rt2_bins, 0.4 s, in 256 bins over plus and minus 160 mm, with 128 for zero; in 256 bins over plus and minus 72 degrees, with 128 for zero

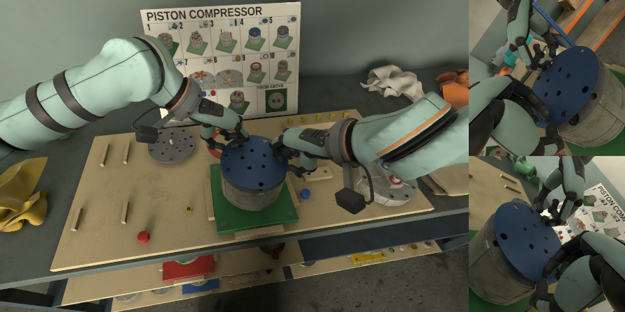R 441 -100 138, 11 10 -99, 73 67 15, 2, tips 15 29 91, 15 50 92, 5 36 63. L 483 5 140, 3 -11 -99, -4 99 -12, 2, tips 15 -29 91, 15 -50 92, 5 -37 62. Base. Head -1 37. Camera 207 -2 459, 63 -1 -78, -2 -100 0

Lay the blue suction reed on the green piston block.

0 128 128 123 128 128 128 255 128 128 128 128 128 128 128 128 128 128 128 123 128 128 128 255 128 128 127 128 128 128 128 128 128 128 128 128 128 128
